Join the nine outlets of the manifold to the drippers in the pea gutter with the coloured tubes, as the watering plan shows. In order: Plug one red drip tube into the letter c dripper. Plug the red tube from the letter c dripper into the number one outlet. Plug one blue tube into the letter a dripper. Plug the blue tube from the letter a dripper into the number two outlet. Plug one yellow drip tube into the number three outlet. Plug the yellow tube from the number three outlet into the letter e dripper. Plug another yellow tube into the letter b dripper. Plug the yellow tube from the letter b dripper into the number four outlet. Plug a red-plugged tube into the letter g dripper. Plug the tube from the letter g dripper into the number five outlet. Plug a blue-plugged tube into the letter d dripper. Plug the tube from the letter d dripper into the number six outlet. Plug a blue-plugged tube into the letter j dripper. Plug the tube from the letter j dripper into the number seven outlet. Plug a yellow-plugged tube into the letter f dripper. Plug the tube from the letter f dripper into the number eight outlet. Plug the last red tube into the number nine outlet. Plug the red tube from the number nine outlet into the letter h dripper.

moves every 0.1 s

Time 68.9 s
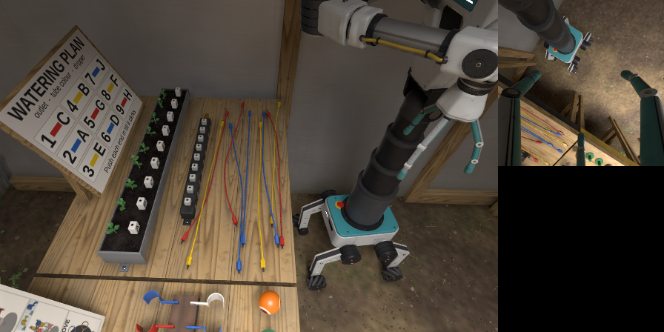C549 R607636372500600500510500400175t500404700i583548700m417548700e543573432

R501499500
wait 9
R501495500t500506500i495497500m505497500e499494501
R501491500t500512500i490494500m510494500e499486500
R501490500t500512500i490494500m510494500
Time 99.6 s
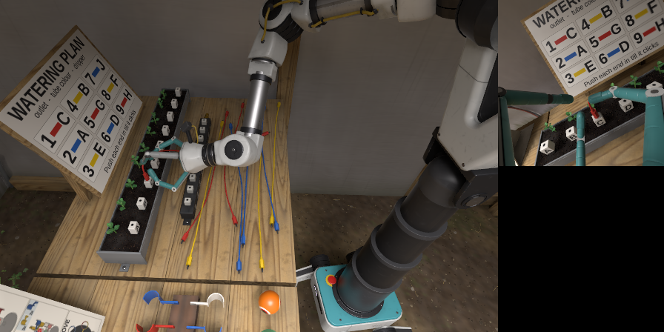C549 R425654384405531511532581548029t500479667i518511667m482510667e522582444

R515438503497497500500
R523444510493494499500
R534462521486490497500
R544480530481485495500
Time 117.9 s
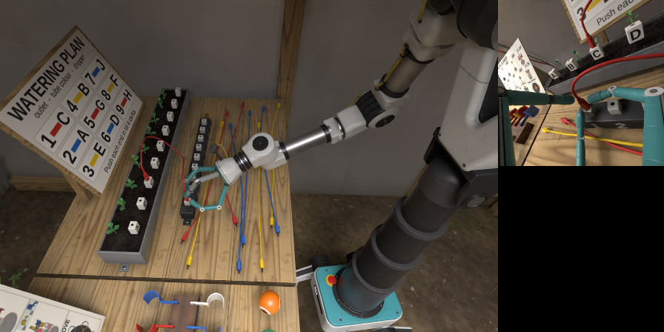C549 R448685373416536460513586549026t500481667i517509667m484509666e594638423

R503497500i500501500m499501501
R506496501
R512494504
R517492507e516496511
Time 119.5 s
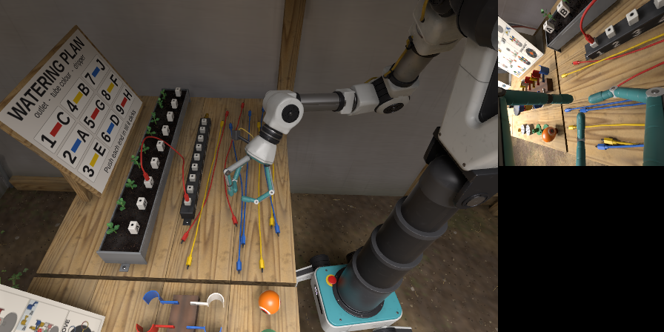C549 R489676366455576454566564540030t500478667i518511667m481511667e604633433

R535504475495534461500
R531508477497541464500e493519441
R529509478499545466500e491516447
R529509478501548468500e484510465
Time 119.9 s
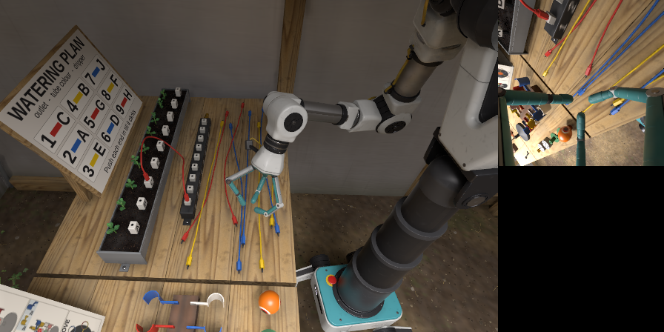C549 R500679359470589466594533503030t500478667i518511667m481511667e602639418

R528509479503550470500e474504485
R528509480505551473500e468501496
R527511481506552475500e464499499
R527513482508550478500e461497502
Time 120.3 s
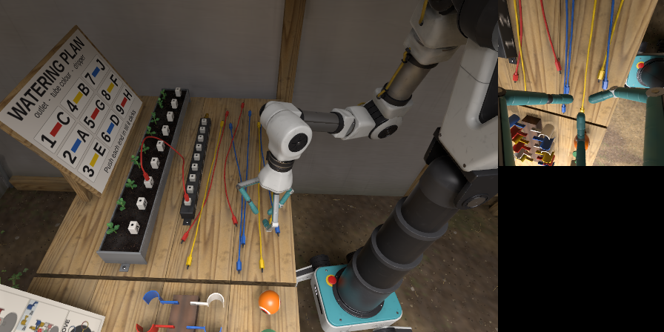C549 R509683354484597483587506452030t500478667i518511667m481511667e594640413

R526515482509547481500e460496503
R523522485509538485500e465495504
R520528487508529488500e473496503
R516531489506520491500e482497503
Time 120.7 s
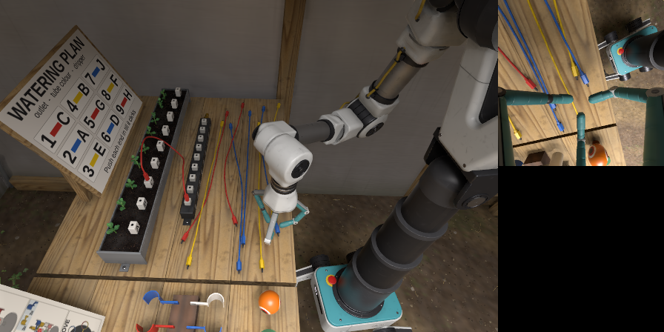C549 R516689351495600496564500423030t500478667i518511667m481511667e583639414

R513529491505514494500e487498502
R509520494e493498502
hold
hold
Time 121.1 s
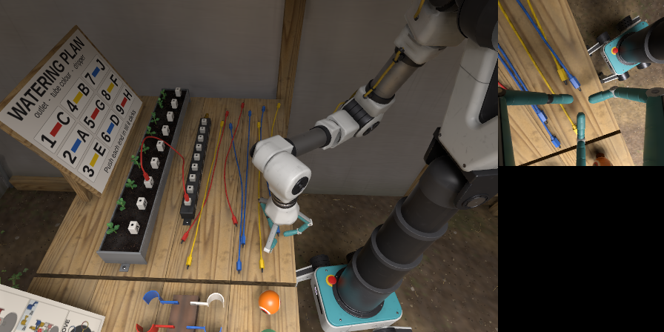C549 R519697349500600500554501416030t500478667i518511667m481511667e579639414

R501501499
R501500499
hold
R501500500
R501506504500498500500e495497512
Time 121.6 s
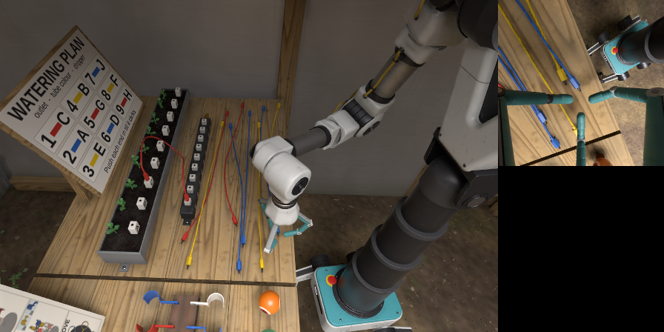C549 R519697349500600500554500416030t500478667i518511667m481511667e579638414

R501512507500496500500e490493520
R501517506e486491524
R501518504e485491521
R501516501e487493516
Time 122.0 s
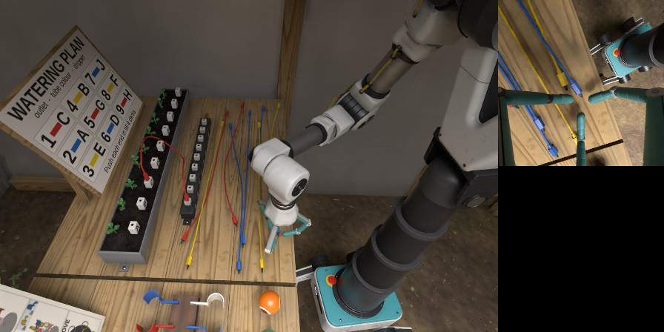C549 R519702351500600500557501418030t500478667i518511667m481511667e576636420

R501512501e489494513
R501506504e491493514
R500502509e492492517
R500500513e493491520
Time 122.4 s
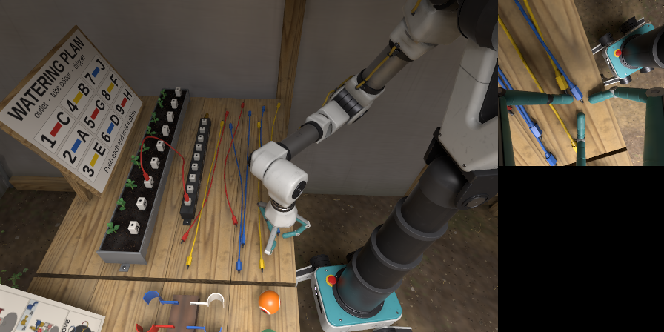C549 R519705352500600500557500418030t500478667i518511667m481511667e572634424

R499500515e493490521
R500499515e493490521
R499499515e493490520
R500499510
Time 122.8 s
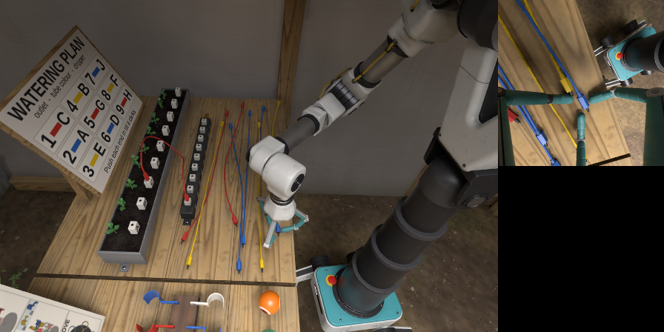C549 R519705357500600500557500418030t500478667i518511667m481511667e570631430

Rt500503500i497498500m503498500
R502502501t500501499i498499499m502499499
R502505500t500504498i495497498m505497498
Rt500504498i496497498m505497498
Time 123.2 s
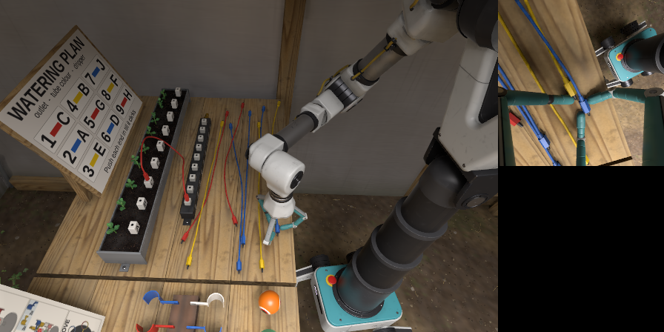C549 R519706358500600500557500418025t500481666i516509666m484509666e570631432

hold
Ri497498499
Rt500501501
hold
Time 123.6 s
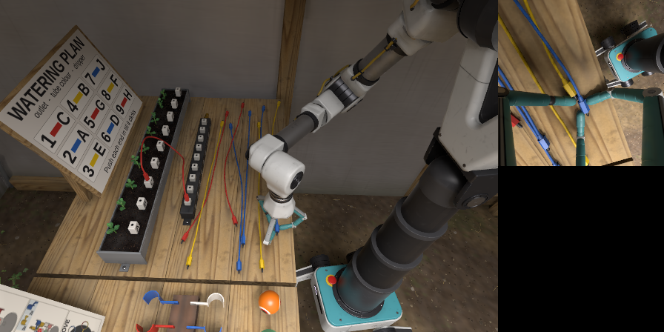C549 R519706358500600500557500418020t500484664i515508665m486507665e570631432

R502500500
R502496500e495496505
R502491499e489492509
R501485499e486490511
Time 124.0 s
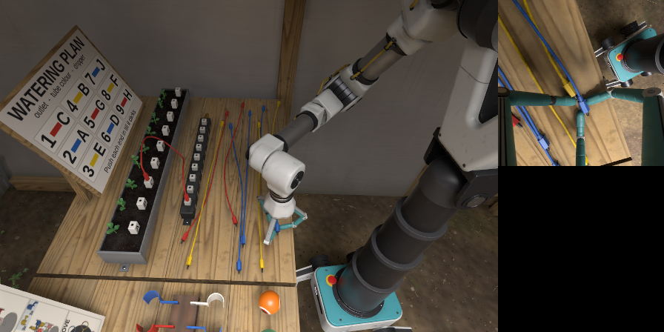C549 R519705358500600500557500418019t500484666i515507666m486507666e569630433

R501478499
R501474499e487491509
R501477499t500502499i496499499m504499499e488491509
R501484500
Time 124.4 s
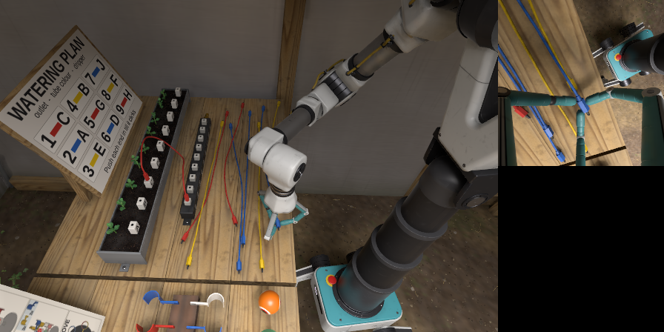C549 R519698358499600500557500418018t500484666i514507665m486507666e565627435

hold
R501496499t500502500m503499499
hold
Rt500501500
